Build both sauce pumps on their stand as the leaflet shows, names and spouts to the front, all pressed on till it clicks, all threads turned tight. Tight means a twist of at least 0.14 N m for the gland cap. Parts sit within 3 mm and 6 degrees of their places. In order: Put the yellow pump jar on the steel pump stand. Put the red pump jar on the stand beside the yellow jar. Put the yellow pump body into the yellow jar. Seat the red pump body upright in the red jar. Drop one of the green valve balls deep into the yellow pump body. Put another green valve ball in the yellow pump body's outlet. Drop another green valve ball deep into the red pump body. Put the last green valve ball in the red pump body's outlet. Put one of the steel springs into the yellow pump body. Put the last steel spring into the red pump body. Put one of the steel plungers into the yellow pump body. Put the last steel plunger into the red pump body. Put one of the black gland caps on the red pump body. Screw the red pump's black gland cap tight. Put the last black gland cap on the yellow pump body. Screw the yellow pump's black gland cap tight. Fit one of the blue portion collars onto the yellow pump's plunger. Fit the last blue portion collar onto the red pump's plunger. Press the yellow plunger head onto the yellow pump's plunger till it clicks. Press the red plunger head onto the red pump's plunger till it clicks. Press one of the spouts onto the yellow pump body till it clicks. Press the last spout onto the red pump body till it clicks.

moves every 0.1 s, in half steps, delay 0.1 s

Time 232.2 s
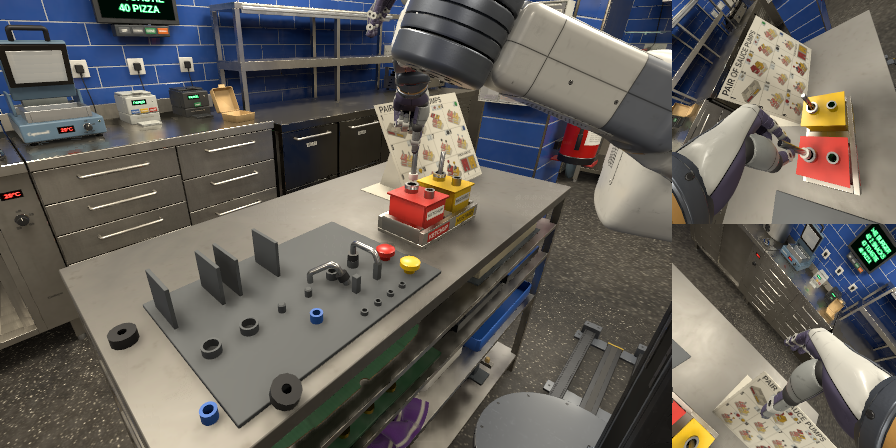C527 R534492499500600500414500552096t515488623i521606624m504606625r487607622l472604602e619490512 L544550452500600500474500403001t516465624i517443626m507455563r490457556l478458551e527495348

L498502501504500501500
L498506501
L498512499
L500512500
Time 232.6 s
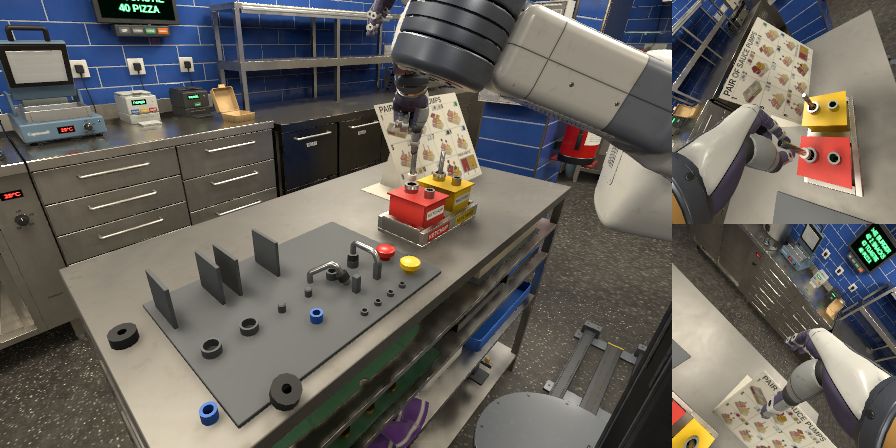C527 R534492499500600500414500552096t515488623i521606624m504606625r487607622l472604602e619490512 L543551452500600502474502403001t516465624i517443626m507455563r490457556l478458551e527495347

L502508499
L502506499
hold
L500504500
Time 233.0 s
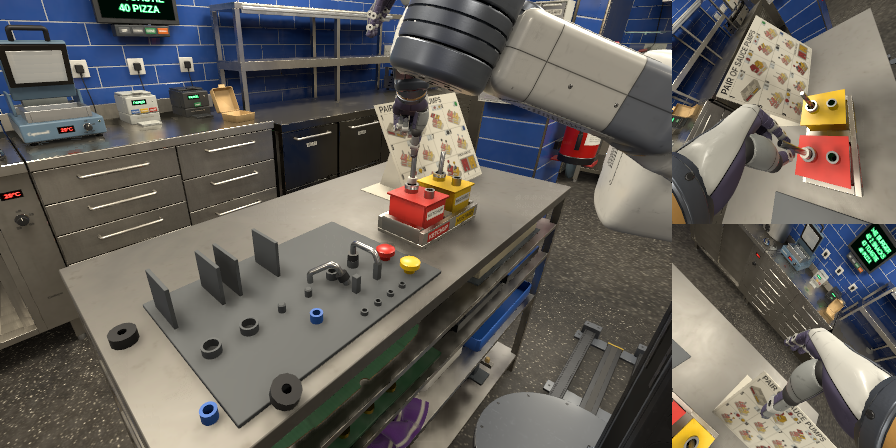C527 R534492499500600500414500552096t515488623i521606624m504606625r487607622l472604602e619490512 L543553452500600502474502403001t516465624i517443626m507455563r490457556l478458551e526496347

hold
L500504500
hold
L500504500
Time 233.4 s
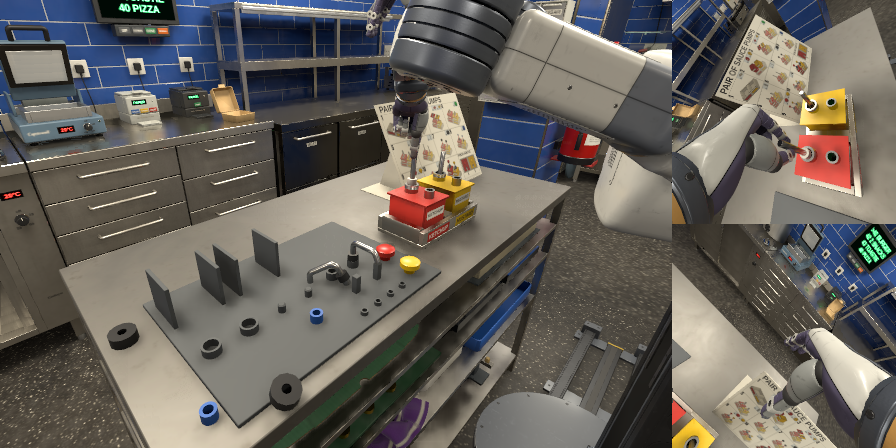C527 R534492499500600500414500552096t515488623i521606624m504606625r487607622l472604602e619490512 L543553452500600502474502403001t516465624i517443626m507455563r490457556l478458551e526496347

hold
L500504500
hold
L500504500
L500506500
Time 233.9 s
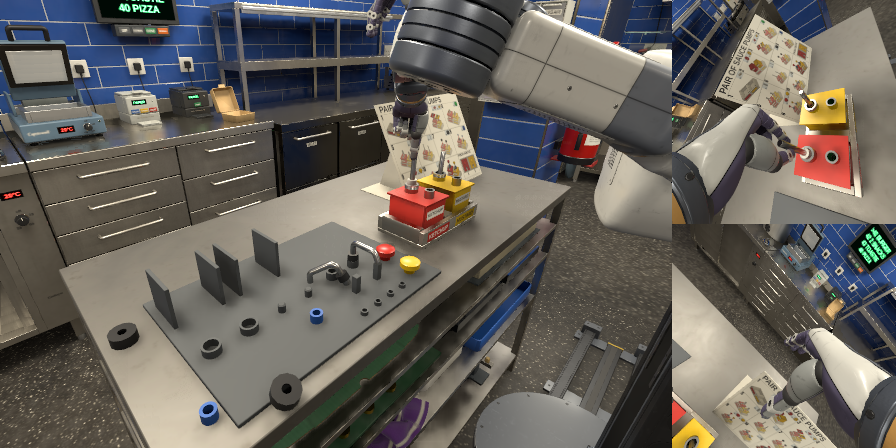C527 R534492499500600500414500552096t515488623i521606624m504606625r487607622l472604602e619490512 L543554452500600502474502403001t516465624i517443626m507455563r490457556l478458551e526497348

hold
L500506500
L500508500
hold
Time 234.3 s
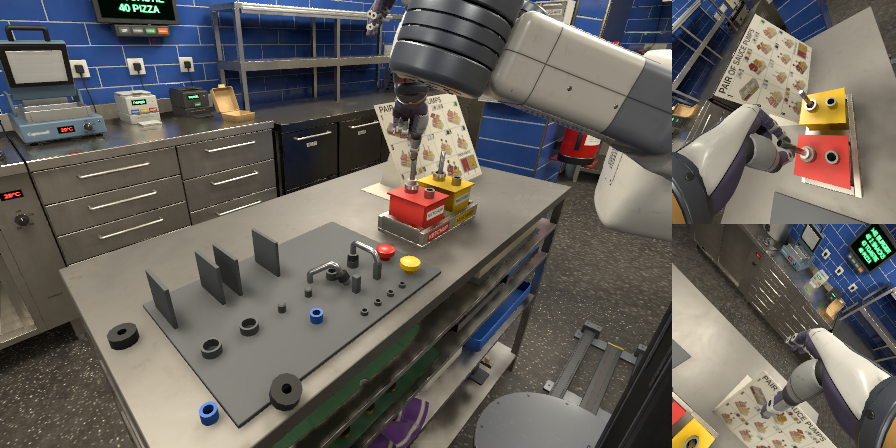C527 R534492499500600500414500552096t515488623i521606624m504606625r487607622l472604602e619490512 L543554452500600502474502403001t516465624i517443626m507455563r490457556l478458551e526497348

L500508500
L500500500
hold
L498500501
hold
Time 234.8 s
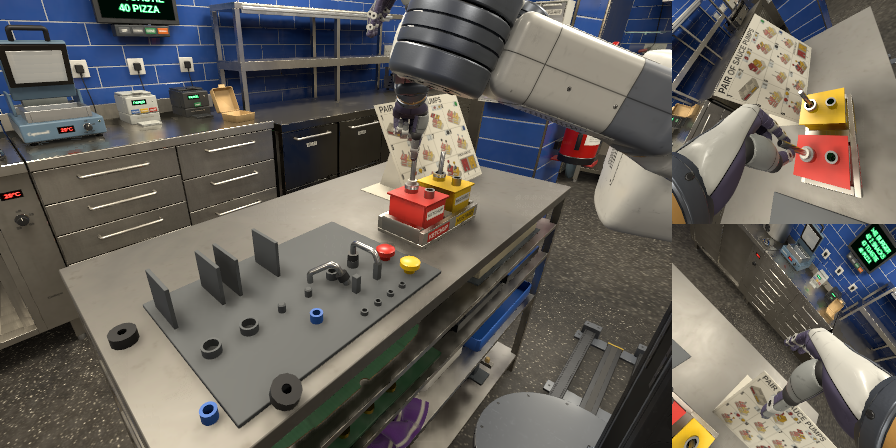C527 R534492499500600500414500552096t515488623i521606624m504606625r487607622l472604602e619490512 L543554452500600502474502403001t516465624i517443626m507455563r490457556l478458551e526497348

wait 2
Lt503484494i502516493r500500501l500500501
Lt504477491i504523490
L499502498500502500500t504476490i504523489
L499504498
L499508498r500500499
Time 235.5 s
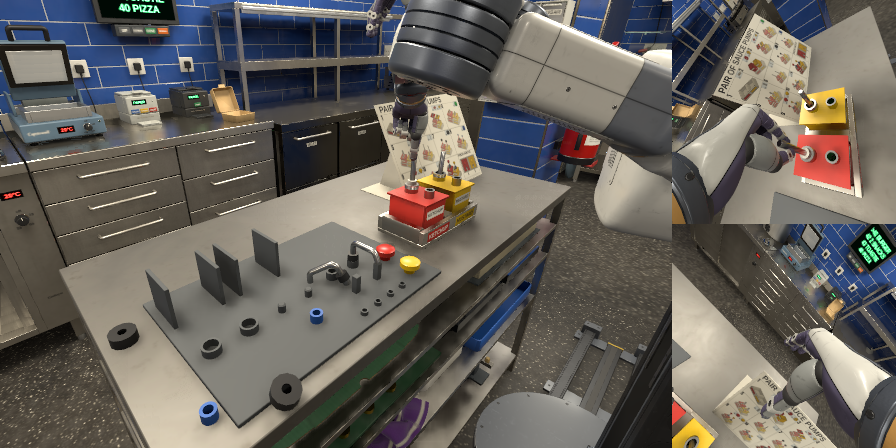C527 R534492499500600500414500552096t515488623i521606624m504606625r487607622l472604602e619490512 L543554452500600502473502404000t516464624i516444625m507455563r490457557l478458551e526497348

L500512500i504523489l501500499
L500516500500500500500
L500520500
L499522498
